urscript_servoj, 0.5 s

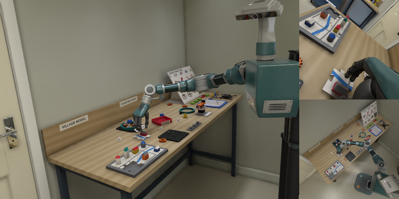R joints 64 49 -65 64 103 -63 -56, 636 -269 56, 0 0 -100, 51 86 0, 39, tips 15 20 124, 24 74 126, 6 74 125, -10 40 66, -22 39 59. Torso joints 697. Base. Camera 368 1094 582, 15 -96 -25, -99 -14 -7
servoj([1.1155, 0.8538, -1.1418, 1.1121, 1.7953, -1.0961, -0.9748])
rq_move(152)
set_thumb([0.015, 0.020, 0.124])
set_index([0.024, 0.074, 0.126])
set_middle([0.006, 0.074, 0.125])
set_ring([-0.010, 0.040, 0.066])
set_little([-0.022, 0.039, 0.059])
set_torso([0.697])
set_base([0.000, 0.000, 0.0000])

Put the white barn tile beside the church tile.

servoj([1.0879, 0.8381, -1.1395, 1.0935, 1.7904, -1.0726, -0.9937])
rq_move(169)
set_thumb([0.015, 0.024, 0.125])
set_index([0.024, 0.071, 0.126])
set_middle([0.006, 0.072, 0.125])
set_base([0.000, 0.000, -0.0005])
